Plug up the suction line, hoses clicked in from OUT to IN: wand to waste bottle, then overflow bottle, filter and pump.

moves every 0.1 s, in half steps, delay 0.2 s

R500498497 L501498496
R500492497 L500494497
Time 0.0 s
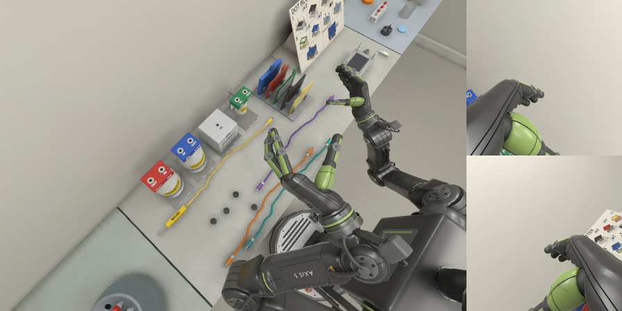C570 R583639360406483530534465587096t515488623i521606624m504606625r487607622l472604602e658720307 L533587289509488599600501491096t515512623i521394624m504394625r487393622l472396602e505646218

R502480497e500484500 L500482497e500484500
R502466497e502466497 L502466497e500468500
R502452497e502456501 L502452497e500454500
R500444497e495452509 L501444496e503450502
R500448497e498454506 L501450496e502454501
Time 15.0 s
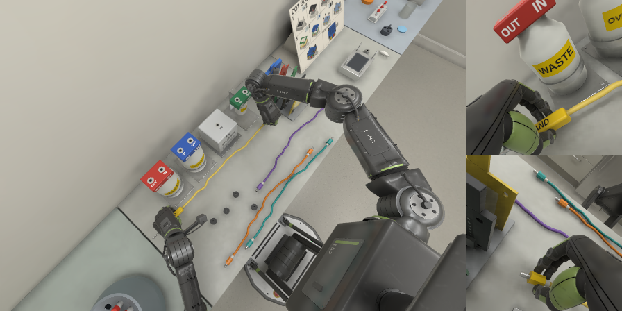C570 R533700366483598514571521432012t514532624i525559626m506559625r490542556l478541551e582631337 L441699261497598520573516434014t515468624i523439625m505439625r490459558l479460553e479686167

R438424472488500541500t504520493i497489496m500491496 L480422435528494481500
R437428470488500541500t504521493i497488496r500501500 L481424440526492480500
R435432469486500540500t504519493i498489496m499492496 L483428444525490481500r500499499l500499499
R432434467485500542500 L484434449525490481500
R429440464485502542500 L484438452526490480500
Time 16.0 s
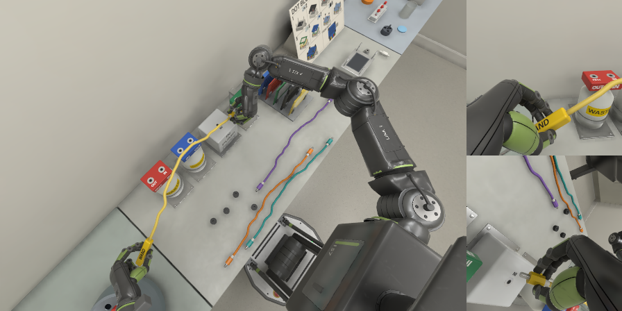C570 R493663347421561494541546421011t514532624i525558626m507558625r490543556l478542551e586627338 L432662235520573565589515456014t515468624i523439625m505439625r490458556l478458551e480680146

R424470435482510532500t504525491i496485495m499488495e488518496 L498466496524492486500
R423474429481512531500t504528489i496484494m499487494 L496472499524492486500
R423480427478512528500t504530488i495483493m499486493 L495478503524492486500
R424484425478514528500 L494482508524494486500
R423488424476516527500 L491488508526494487500
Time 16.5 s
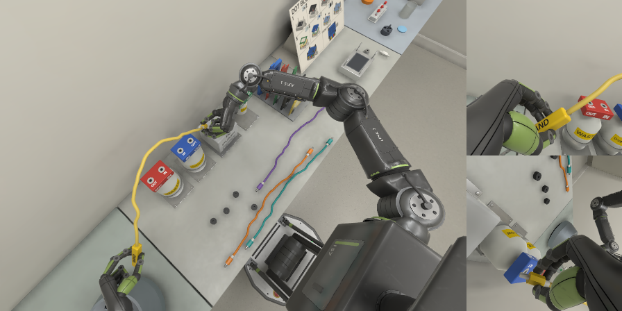C570 R470654329406535494520539410011t514532624i525558626m505557625r490543556l478542551e581633337 L431653235523553582594511467014t515468624i523439625m505439625r490458556l478458551e483684150

R424494422474518523500i497482493 L489494507527494488500
R427500425473520522500 L487500507527496488500
R433504430475522519500 L485504506526498490500
R438508436476522514500 L483508505523500493500
R446510442477520513500 L483510502522500495500
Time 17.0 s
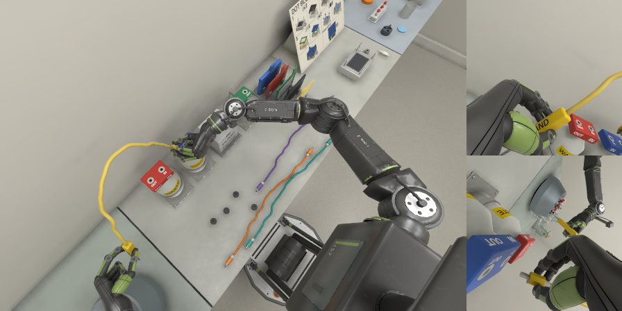C570 R449652310401515506497518402011t514531625i523558627m504557625r490543556l478542551e571644332 L427652237525528593596507472014t515468624i523439625m505439625r490458556l478458551e488691156

R454510451480518510500 L484510500519500495500
R469508465487512507500 L492508501515502497500
R483504479491508505500 L496504502508502499500
R496500492
L504496501
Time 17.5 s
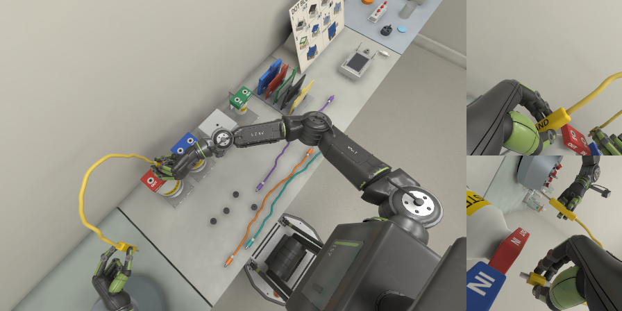C570 R438655299402509518482501402011t514531625i523558627m504557625r490543556l478542551e563651326 L422654238526512596596507473014t515469624i523439625m505439625r490458556l478458551e492695161

hold
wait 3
R503498502 L504496501
L506496502
R504498501 Lt502474490r500499500
hold
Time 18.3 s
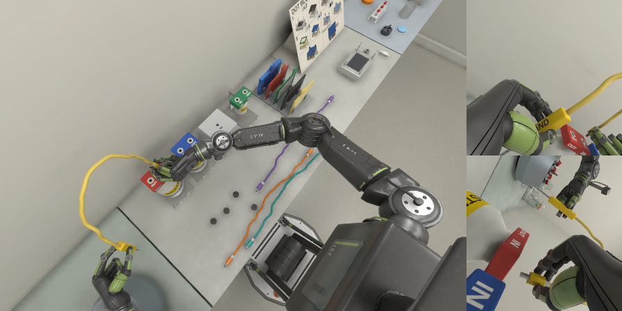C570 R438655299402509518482500402011t514531625i523558627m504557625r490543556l478542551e563651325 L423654238526512596596507473014t515469624i523439625m505439625r490458556l478458551e492695161

hold
hold
R507500498491500498500
R510502497481500495500
R510504500481500495500
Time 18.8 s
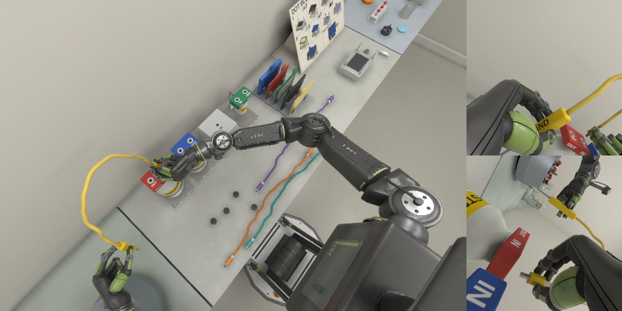C570 R438655299402509518482500402011t514531625i523558627m504557625r490543556l478542551e563651325 L423654238526512596596507473014t514469624i523439625m505439625r490457556l478458551e492695161

R507504501487500497500
R506508499
R504512498
R503512500
R503512500
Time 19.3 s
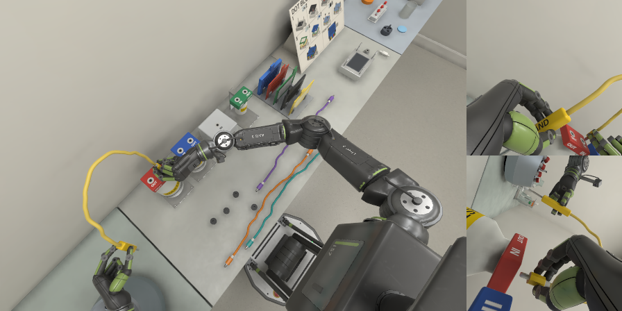C570 R439658299402514516482488402011t514531625i523558627m504557625r490543556l478542551e564655325 L423654238526512596596507473014t514469624i523439625m505439625r490457556l478458551e492695161

R503514500
R504514498
R504516498
R503520500
hold
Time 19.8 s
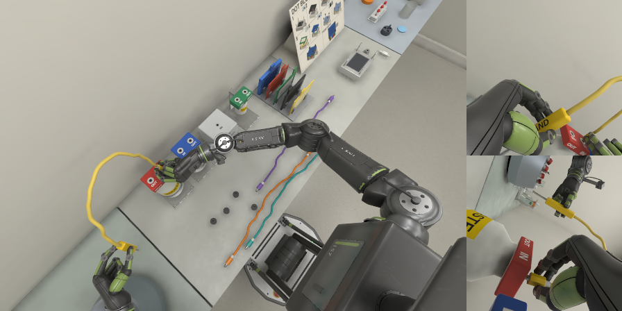C570 R439661298402513517482488402011t512531624i523557626m504557625r490543556l478542551e564658323 L423654238526512596596507473014t514469624i523439625m505439625r490457556l478458551e492695161

hold
hold
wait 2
R502504501t506531488
R502496501500502497500t505523492i498489495m501491496r500499502l500499501
R502492501496508499500t504508498i500501498m502501499r500499503l501498505
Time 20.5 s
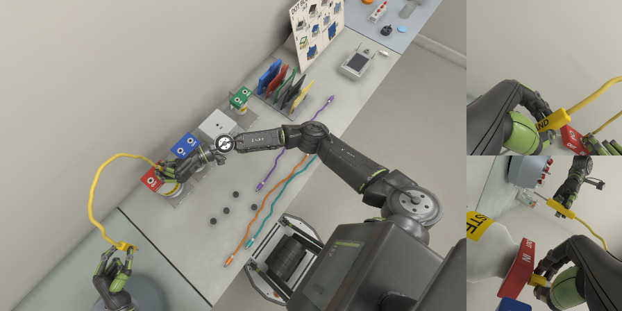C570 R439662298402513517482488402011t512531624i523557626m504557625r490543556l478542551e564659323 L423654238526512596596507473014t514469624i523439625m505439625r490457556l478458551e492695162

R500486500492512501500t503497500i500508499m502509500r500498508l501497506
R498482499487518500500t502495499i500509499m501510500r500498507l501498506
R498476496486522502500t501495500i500508500m501509501l500499504
R498478499486524502500t500496500i500504500m500503501r500499503
R498482499486522502500t500499500i500501500l500500502
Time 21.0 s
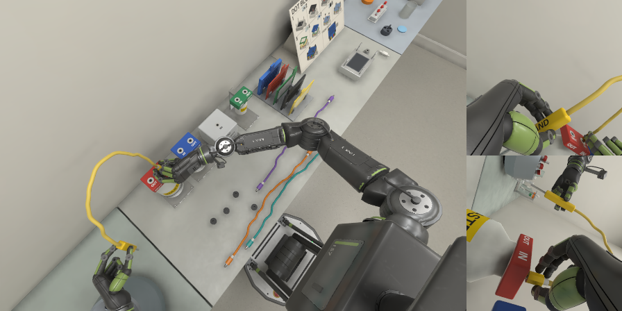C570 R438659299405515526471481406023t515528624i523565625m506566625r490541564l479539558e564653325 L423654238526512596596507473014t514469624i523439625m505439625r490457556l478458551e492695161

R502490501490514500500t500501500i500499500
R503496500
hold
hold
hold
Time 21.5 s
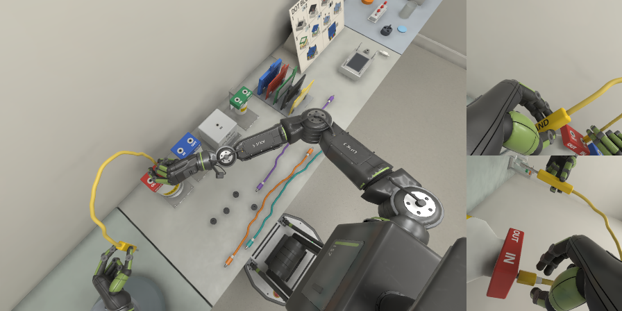C570 R438657299409518537459473413025t515527624i523567625m506567626r490540566l478539560e563647327 L423654238526512596596507473014t514469624i523439625m505439625r490457556l478458551e492695161

hold
hold
R504496501
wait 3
R504496501t500505500i500496500m500494500
R506496502
R506496502i500496500m500494499
Rt499504500i500495500m500494499 Lt501475490
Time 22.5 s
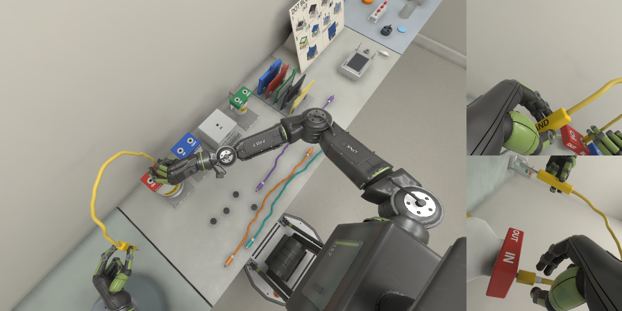C570 R438657299409518537460473413023t515528624i523566625m506566626r490540566l478539560e563647327 L423654238526512596596507473014t514469624i523439625m505439625r490457556l478458551e492695161

Rt499504500m500494500
Rt500504500i500495500
Rt500504500i500495500m500495500
Rt501500500i500495500m500494500
R503498500i500495500
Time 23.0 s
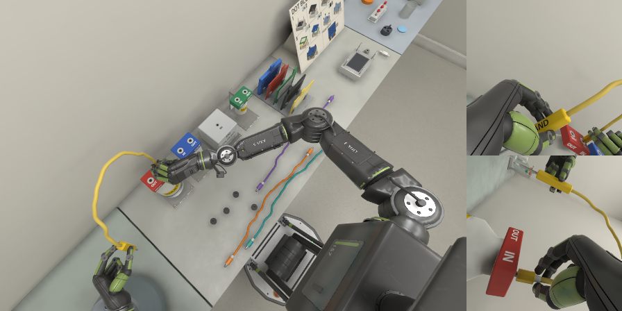C570 R438656299409518537460473413008t515535625i524558625m506556626r490540566l478539560e563646327 L423654238526512596596507473014t513469624i523440625m505439625r490457556l478458551e492695161

R503500500499498502500t500500499i500495500m500493499
R503500500499486502500i500494500m500493499
R503500502500472500500t501514496i499495498m499493496r500501499l500500499
R503500505501466498500t503527491i497491495m498489493r500500497l501500497
R502502507500466500500t504538483i496486492m498484489 Lt503474490
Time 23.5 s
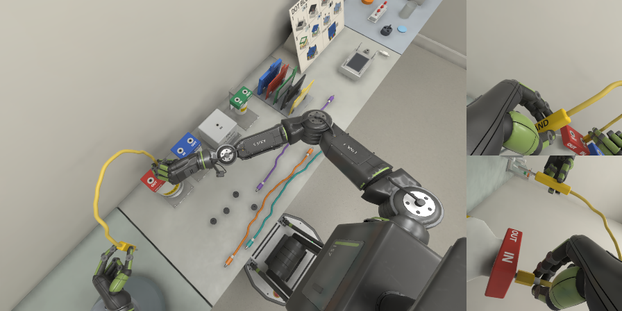C570 R438656299406517530466473410005t515531625i524551626m507551627r490540566l478539560e564654325 L423654238526512596596507473014t513469624i523440625m505439625r490457556l478458551e492695161

R502500504500466500500t506541480i495482491m498481488r500500497l501501497
R503500502500468500500r500500497l501501497
R503502502500480500500i493483492r500500497
Ri493482491r500500497l500500498
R503500500i494481491m498482489r500500497l500500498
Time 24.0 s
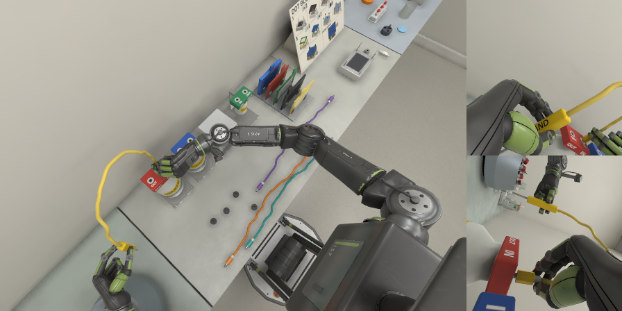C570 R438656299402517501494473404000t515537624i525552625m506550625r490540561l479540555e560659320 L423654238526512596596507473014t513469624i523440625m505439625r490457556l478458551e492695161

Rt506538480l500500498
Rr500501498l500501498
R503504500
R503510500r499501499l500501499
R501514498i495480490r499501499l500501499
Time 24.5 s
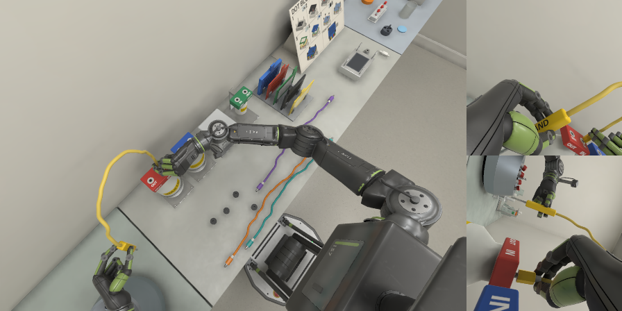C570 R438657300402517500496473404000t514537624i524553626m506549625r491541558l479541552e560659320 L423654238526512596596507473014t513469624i523440625m505439625r490457556l478458551e492695161

R501520498
R503524500r500501499
R503528500m498482489r500501499
R502528501r500502499
Lt504474490
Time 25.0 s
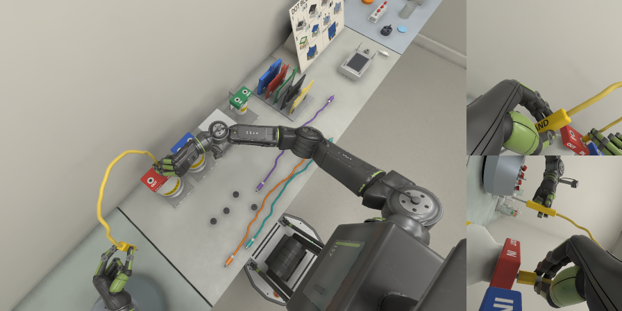C570 R438657299401516499496473404000t514537624i523553626m506549625r490542556l478542551e559660319 L423654238526512596596507473014t513469624i523440625m505439625r490457556l478458551e492695162

hold
hold
hold
hold
R499530502
R496532502
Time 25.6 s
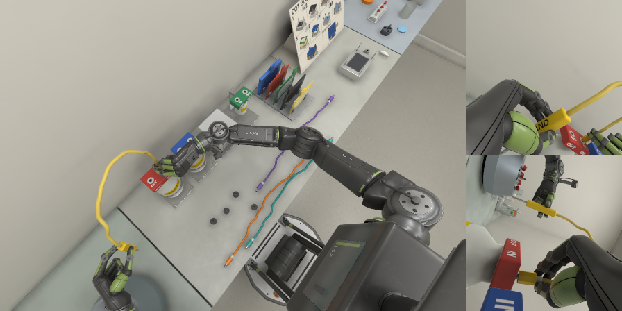C570 R438657299401516499496473404000t513537624i523553626m506549625r490543556l478542551e559660319 L423654238526512596596507473014t514469624i523440625m505439625r490457556l478458551e492695162

R496534502
R496534502
hold
hold
hold
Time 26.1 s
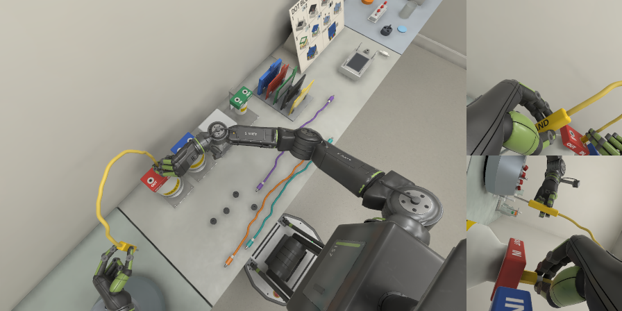C570 R437659299401516499496473404000t513537624i523552625m506549625r490543556l478542551e558661318 L423654238526512596596507473014t514469624i523440625m505439625r490457556l478458551e492695162

hold
R502518501
R503510500
R503502500
R503494500
R503490500
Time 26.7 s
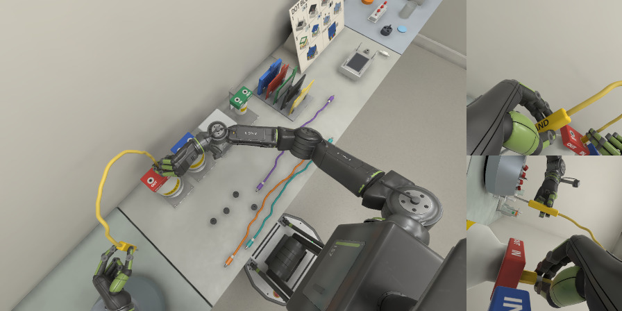C570 R437658300401517499496473404000t514537624i524552625m506549625r490543556l478542551e559660319 L423654238526512596596507473014t514469624i523440625m505439625r490457556l478458551e492695162

R506488499
R504488498
R504488498
hold
hold
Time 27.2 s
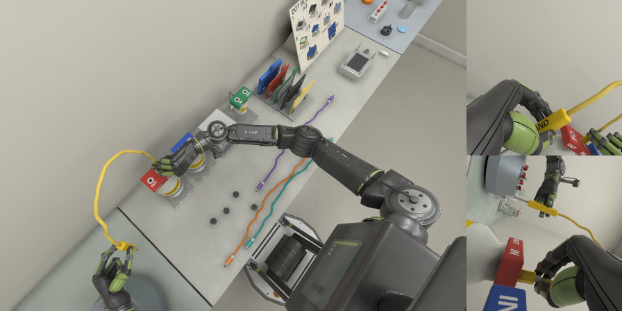C570 R437658300402518500495473404000t514537624i524552625m506549625r490543556l478542551e559659319 L423654238526513596596507473014t514469624i523440625m505439625r490457556l478458551e492695161

R504494498 L500500500496500502500
R504498498 L493506499492500504500
R504500498 L484514500484502508500e477488497
L477524500474504510500e467478494
L470532499466504514500
L464534500462504516500
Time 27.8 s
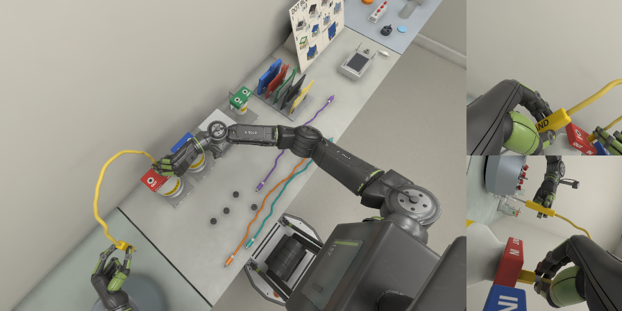C570 R437658300402517500495473404000t514537624i524552625m506549625r490543556l478542551e559660319 L420657238527522594595508471014t514469624i523440625m505439625r490457556l478458551e488692160

L463536502460504515500
L463538502460504515500
L465538503462504516500
L465538503462504516500
L460542502460504515500
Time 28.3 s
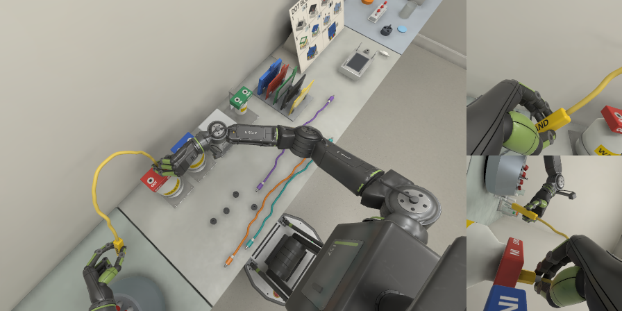C570 R437658300402517500495473404000t514537624i524552625m506549625r490543556l478542551e559660319 L409669238525557578593509464014t514469624i523440625m505439625r490457556l478458551e476682158

L458546502462504516500
L455550503462504516500
L453552504463504514500
L451554504465504516500
L452556506465504516500
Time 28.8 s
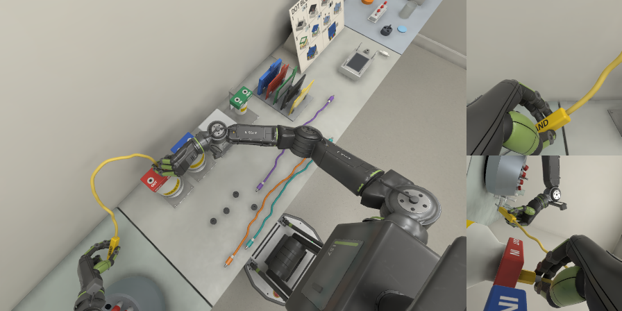C570 R437658300402518500495473404000t514538624i524552625m506549625r490543556l478542551e559660319 L396684238518584552590508457014t514469624i523440625m505439625r490457556l478458551e468674163

L453556504465502516500
L455552505468502515500
L465548506473504512500
L476542504481502508500
L489534501491500505500
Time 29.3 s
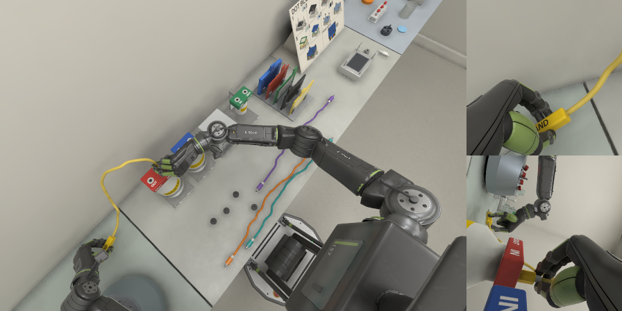C570 R437658300402518500495473404000t514538624i524552625m506549625r490543556l478542551e559660319 L382700238508597522588504452014t514469624i523440625m505439625r490457556l478458551e462668175

L499526502
L502516501
L503508500499500502500
hold
L504498501
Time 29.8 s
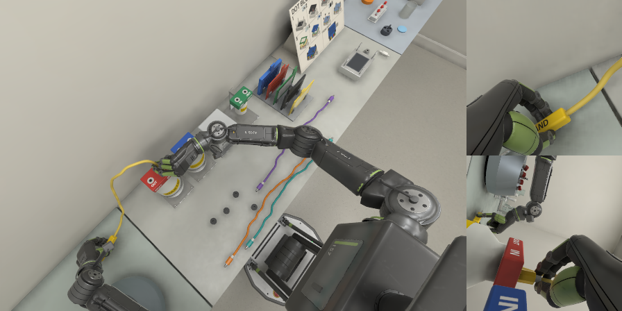C570 R437658300402518500495474404000t514538624i524552625m506549625r490543556l478542551e559660319 L379708238505599516587503451014t514469624i523440625m505439625r490457556l478458551e462668178

hold
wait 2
Lt503480493i499509497m500510495
R506498499t505527487i497489494m499490493r500499502l500500501 Lt501493498i500503499m500504498
Rt502505497i500504499m500506499r500499504l500499503 Lt500501500i500499500m500499500
Rt502490500i500515500m499517500r500496507l501498507 Lt500503500i500497500m500497500
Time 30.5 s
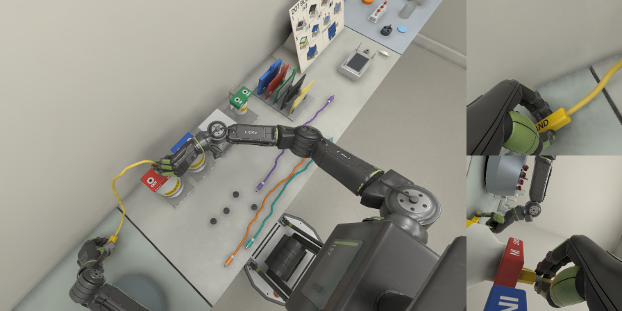C570 R437658300402518500496474404000t514538624i524552625m507550625r490543556l478542551e559660319 L379709238505599515587503451015t514469624i523439625m505439625r490457556l478458551e463668178

Rt502487501i500516500m498517500r500498508l501498506 Lt500504500i500495500m500495500
Rt503485502i500513501m498516501 Lt500510500i500488500m500488500r500502503l500502504
Rt500493501i500505501m500505501l500500502 Lm500490500r500501503l500501503
Rt500499500i500500501 Lt501505500i500494500m501494500r500502506l501502506
Ri500499500m501498500r500500501l500500501
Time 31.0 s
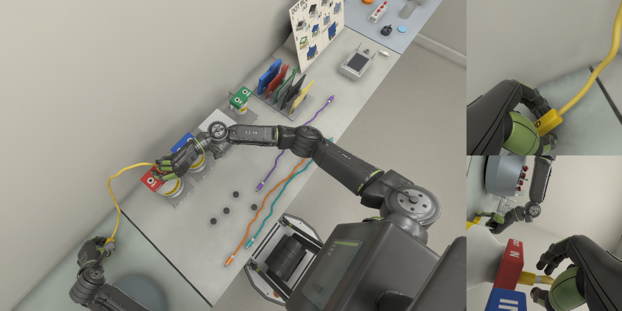C570 R438658299402518500496473404031t516524624i524569626m506570625r490540565l479539558e560660319 L380709238505599515587503451036t514479624i523428625m505428625r490458558l478460553e463668178

Ll500500503
Lr500500502l500500502
R504496501 L503494500r500500502
Lr500500502
R504496501 L503494500r500500502l501500501
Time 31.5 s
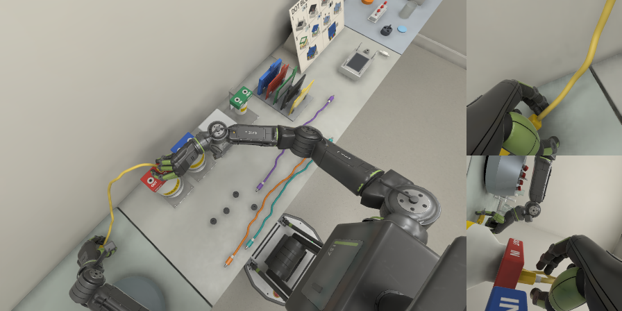C570 R438658299402518500496473404028t515526624i524568626m507568625r490540566l478539559e560660319 L379709238505599515587503451038t515480624i523427625m506427625r490459564l478461558e463668178

R506496499
R507496501
R510496500
R520494500 L503494500r500501501
R533492500501500498500
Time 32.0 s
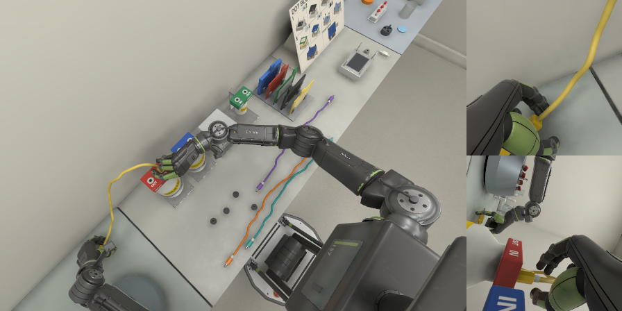C570 R438658300402518500495473404028t515526624i524568626m507568625r490540566l478539559e560660320 L379708238505599515587503451038t515480624i523427625m506427625r490459565l479461559e462668178

R552496505506500492500 L502494497
R567502509511498486500 L502492497
R582512516519498476500 L501482493
R592520522526498470500 L496470489
R601530526530496462500 L492460484
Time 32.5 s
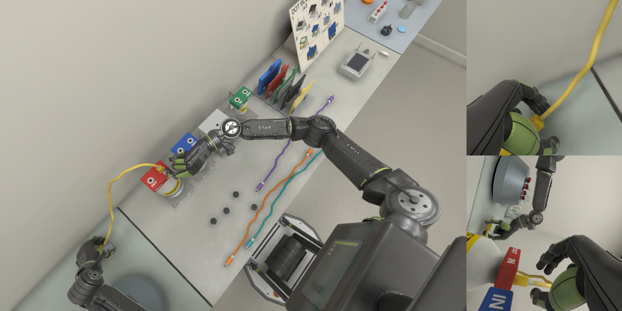C570 R453659301404528501494482402028t515526624i524568626m507568625r490540566l478539559e574653330 L379707237505599515587503451038t515480624i523427625m506427625r490460566l479461559e462668177

R607536526532496456500 L495454481
R607536526528496451500 L503450477
R607534526522494446500 L515446471
R608532524515494443500 L533444465
R608530524510496442500 L549444460
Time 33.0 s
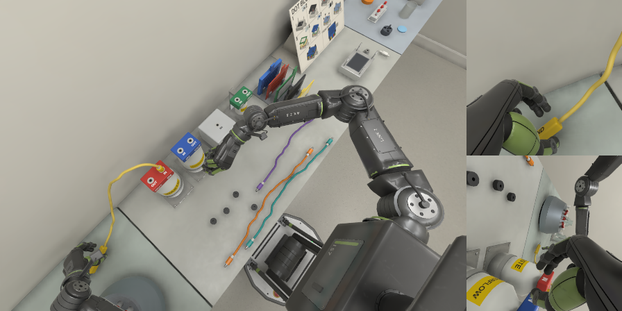C570 R482670308423563509497511401028t515526624i524568626m507568625r490540566l479539559e591632339 L379695231504599515587504451038t515480624i523427625m506427625r490460566l479461559e461665172

R609530523507494442500 L567442456502500501500
R609528523506490444500 L577442457500502503500
R609526523506484451500 L579450471500506513500
R611524524507478459500 L574460487499510524500
R613522525505472468500 L567474509499516537500
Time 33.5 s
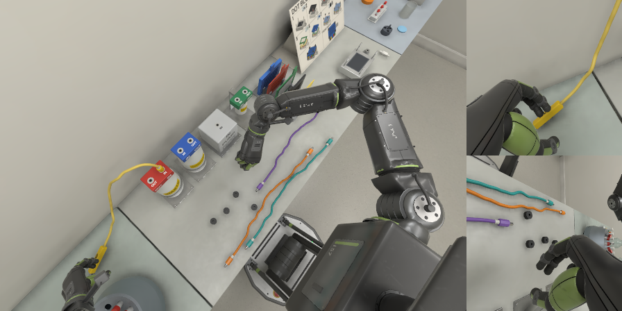C570 R513680315462592511512517402028t515526624i524568626m507568625r490540566l479539559e598624340 L396680221499599516586509450038t515480624i523427625m506427625r490460566l479461559e466667152

R614520526504468475500 L560486527499522550500
R614520526505466478500 L555498543499526563500
R616520528505466478500 L552502551500528568500
R614520526505464478500 L550506552500530568500
R613520525505464478500 L549508551498532567500
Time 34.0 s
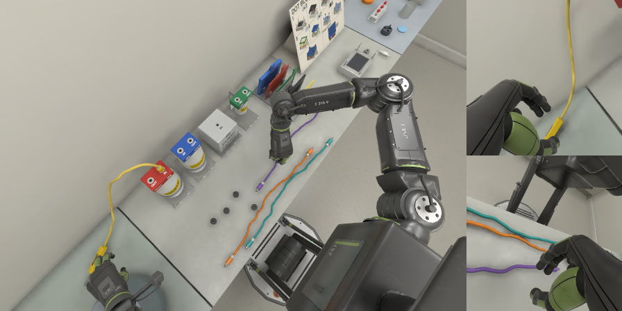C570 R544687322482598509542517411028t515526624i524568626m507568625r490540566l479539559e612625339 L410677229455587519560545434038t515480624i523427625m506427625r490460566l479461559e478674140

R611522524503464480500e549502490 L551510542499538560500
R607524523503466480500 L555510533497546549500
R592528519504470482500 L558510523493556538500
R570534514501476486500 L559512516490562525500
R544530509500486490500 L551510507489558514500
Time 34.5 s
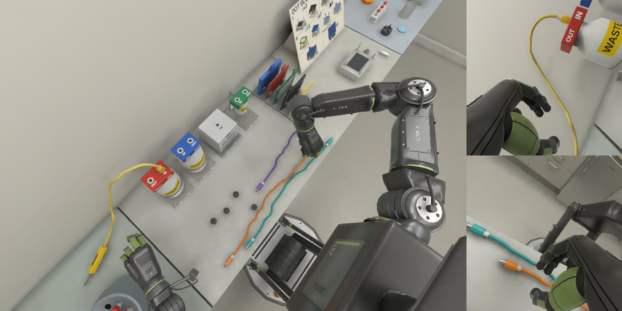C570 R574694329496599511570510429028t515526624i524568626m507568625r490540566l479539559e626627336 L423678240428556541502561421038t515480624i523427625m506427625r490460566l479461559e487675132

R522524505501492496500 L539508503489548507500
R513520503 L534504502491544505500
R509518502501498498500 L534504502491542505500
R504512501 L534504499491538505500
R501506498 L532504498489538504500
